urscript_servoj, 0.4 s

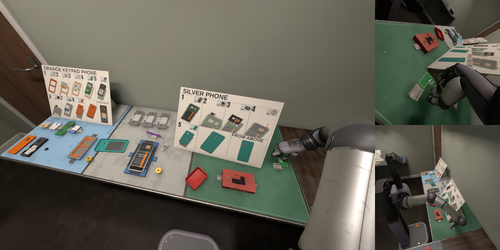R joints 118 22 -27 65 -135 82 35, 482 -340 52, 0 2 -100, -1 100 2, 7, tips 14 24 90, 15 52 92, 5 37 60, -8 34 53. Torso joints 715. Base. Camera 130 10 588, 67 11 -73, 15 -99 0
servoj([2.0513, 0.3855, -0.4740, 1.1367, -2.3551, 1.4336, 0.6173])
rq_move(232)
set_thumb([0.014, 0.024, 0.090])
set_index([0.015, 0.052, 0.092])
set_middle([0.005, 0.037, 0.060])
set_ring([-0.008, 0.034, 0.053])
set_torso([0.715])
set_base([0.000, 0.000, 0.0000])

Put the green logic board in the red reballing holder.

servoj([2.1556, 0.3502, -0.4773, 1.2134, -2.4389, 1.4723, 0.5732])
rq_move(236)
set_thumb([0.014, 0.025, 0.089])
set_index([0.015, 0.051, 0.091])
set_middle([0.005, 0.037, 0.059])
